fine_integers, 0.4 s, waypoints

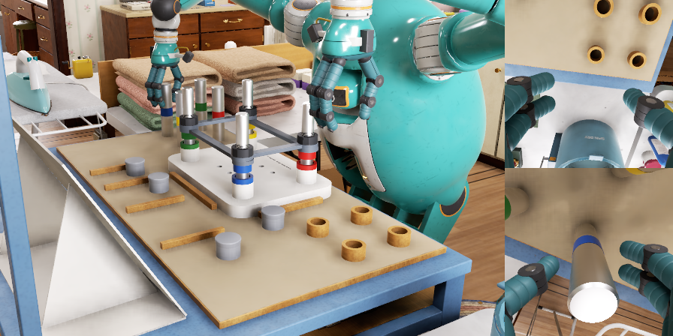R 399 -380 111, 5 2 -100, 86 51 5, 52, tips 0 -35 145, 12 35 146, -12 34 146. L 419 375 255, -1 0 -100, -100 -9 1, 60, tips 0 39 145, 12 -38 147, -12 -38 147. Base. Camera 1012 1100 516, -47 -81 -35, -86 51 0
39866,-38039,11083,15399,27027,714,5246,0,-3513,14508,1151,3462,14625,-1152,3426,14623,41905,37529,25541,23105,-21186,-121,5994,0,3927,14498,1151,-3756,14669,-1152,-3797,14685,0,0,0

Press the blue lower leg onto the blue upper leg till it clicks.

39880,-38055,10185,15406,27006,736,5064,0,-3297,14530,1152,3188,14639,-1151,3183,14674,41880,37551,25544,23122,-21169,-132,6024,0,3951,14499,1152,-3833,14672,-1152,-3844,14683,-1,1,-1
